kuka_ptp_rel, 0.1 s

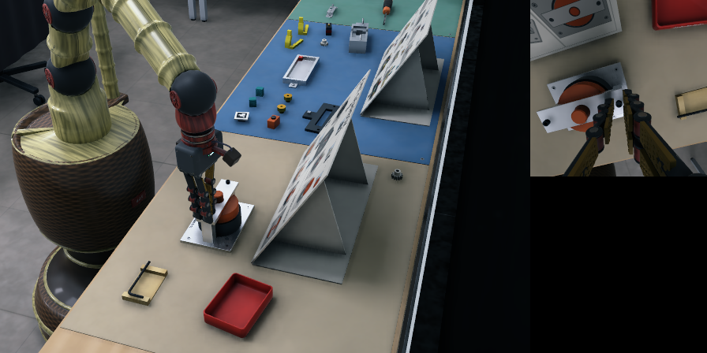R joints 22 23 16 75 1 66 159, 642 -246 94, 0 1 -100, -3 -100 -1, 14. Torso joints 23. Base. Camera 1272 -1043 933, -42 68 -60, 86 51 -2

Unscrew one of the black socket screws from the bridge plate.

PTP_REL {A1 0.00, A2 -0.05, A3 0.03, A4 0.07, A5 -0.02, A6 -0.06, A7 0.44}
GRIP(8.0)
